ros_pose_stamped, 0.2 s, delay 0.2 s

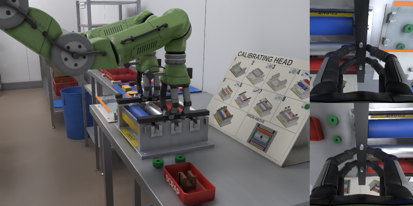R 486 -125 99, 0 -1 -100, 0 100 -1, 17, tips 19 -15 146, 18 18 146, -18 17 146, -18 -16 146. L 487 97 98, -1 0 -100, 2 100 0, 17, tips 19 16 145, 18 -18 146, -18 -17 146, -18 16 145. Base. Camera 98 -925 381, 36 89 -27, 93 -38 0
right_pose: {position: {x: 0.4859, y: -0.1255, z: 0.0986}, orientation: {x: 0.000, y: -1.000, z: 0.003, w: 0.002}}
right_gripper: {position: 0.0172}
right_thumb: {thumb_x: 0.0186, thumb_y: -0.0153, thumb_z: 0.1458}
right_index: {index_x: 0.0184, index_y: 0.0180, index_z: 0.1459}
right_middle: {middle_x: -0.0184, middle_y: 0.0174, middle_z: 0.1459}
right_ring: {ring_x: -0.0184, ring_y: -0.0159, ring_z: 0.1458}
left_pose: {position: {x: 0.4866, y: 0.0971, z: 0.0976}, orientation: {x: -0.010, y: -1.000, z: -0.002, w: 0.005}}
left_gripper: {position: 0.0173}
left_thumb: {thumb_x: 0.0187, thumb_y: 0.0156, thumb_z: 0.1455}
left_index: {index_x: 0.0184, index_y: -0.0177, index_z: 0.1457}
left_middle: {middle_x: -0.0184, middle_y: -0.0173, middle_z: 0.1456}
left_ring: {ring_x: -0.0184, ring_y: 0.0161, ring_z: 0.1453}
base: {forward: 0.0000, left: 0.0000, turn_left: 0.000}

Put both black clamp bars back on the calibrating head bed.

right_pose: {position: {x: 0.4850, y: -0.1257, z: 0.0918}, orientation: {x: 0.000, y: -1.000, z: 0.002, w: 0.001}}
right_gripper: {position: 0.0026}
right_thumb: {thumb_x: 0.0185, thumb_y: 0.0107, thumb_z: 0.1319}
right_index: {index_x: 0.0184, index_y: -0.0203, index_z: 0.1237}
right_middle: {middle_x: -0.0184, middle_y: -0.0207, middle_z: 0.1237}
right_ring: {ring_x: -0.0184, ring_y: 0.0201, ring_z: 0.1242}
left_pose: {position: {x: 0.4863, y: 0.0967, z: 0.0916}, orientation: {x: -0.010, y: -1.000, z: -0.001, w: 0.003}}
left_gripper: {position: 0.0023}
left_thumb: {thumb_x: 0.0186, thumb_y: -0.0101, thumb_z: 0.1320}
left_index: {index_x: 0.0184, index_y: 0.0197, index_z: 0.1242}
left_middle: {middle_x: -0.0184, middle_y: 0.0198, middle_z: 0.1241}
left_ring: {ring_x: -0.0184, ring_y: -0.0192, ring_z: 0.1250}
base: {forward: 0.0000, left: 0.0001, turn_left: 0.000}
